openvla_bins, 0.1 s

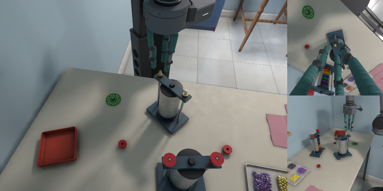R 56 -102 566, 1 58 81, 36 -76 54, 33. Base. Camera 657, -2 -59 -81

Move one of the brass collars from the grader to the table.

128 130 130 128 128 128 66 128 128 128
